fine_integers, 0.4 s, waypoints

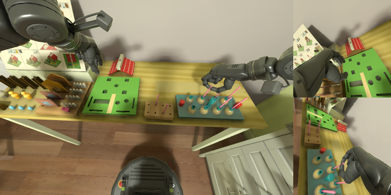R 448 -248 902, 6 7 -100, 66 75 9, 0, tips 18 37 106, 19 53 108, 7 45 63, -10 43 56, -22 42 51. L 479 195 983, 0 0 -100, -98 -21 0, 32, tips 15 -23 124, 24 -70 125, 7 -70 125, -10 -40 66, -21 -39 59. Base. Camera 163 1 1239, 57 2 -82, 2 -100 0
44807,-24773,90231,10999,29036,1302,0,1803,3727,10579,1919,5261,10783,681,4527,6290,-1006,4261,5622,-2202,4199,5117,47934,19540,98309,24434,-19714,-12,3155,1496,-2345,12421,2388,-7003,12539,659,-6997,12536,-1018,-4018,6577,-2116,-3921,5939,0,0,0

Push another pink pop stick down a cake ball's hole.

44794,-24781,90432,10988,29034,1293,0,1772,3457,10568,1893,5522,10778,681,4529,6279,-1014,4280,5591,-2166,4200,5114,47930,19534,98339,24430,-19713,5,3170,1482,-2353,12420,2388,-7050,12539,654,-7022,12539,-1030,-4085,6505,-2112,-3939,5925,13,21,-2
